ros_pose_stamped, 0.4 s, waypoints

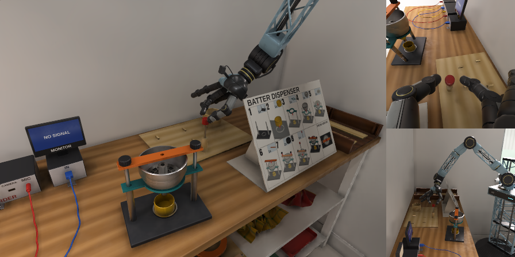R 692 -336 167, 54 50 -68, 67 -74 -1, 43, tips 0 -34 175, 30 124 157, 0 32 178, -30 124 157. Camera 465 406 520, 32 -82 -47, -93 -37 2
pose: {position: {x: 0.6924, y: -0.3356, z: 0.1674}, orientation: {x: -0.855, y: -0.328, z: -0.373, w: 0.149}}
gripper: {position: 0.0426}
thumb: {thumb_x: 0.0000, thumb_y: -0.0342, thumb_z: 0.1754}
index: {index_x: 0.0303, index_y: 0.1245, index_z: 0.1570}
middle: {middle_x: 0.0000, middle_y: 0.0317, middle_z: 0.1781}
ring: {ring_x: -0.0303, ring_y: 0.1245, ring_z: 0.1572}

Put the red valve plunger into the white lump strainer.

pose: {position: {x: 0.6954, y: -0.3328, z: 0.1507}, orientation: {x: -0.856, y: -0.327, z: -0.373, w: 0.148}}
gripper: {position: 0.0422}
thumb: {thumb_x: 0.0000, thumb_y: -0.0342, thumb_z: 0.1753}
index: {index_x: 0.0303, index_y: 0.1236, index_z: 0.1579}
middle: {middle_x: 0.0000, middle_y: 0.0318, middle_z: 0.1780}
ring: {ring_x: -0.0303, ring_y: 0.1248, ring_z: 0.1572}
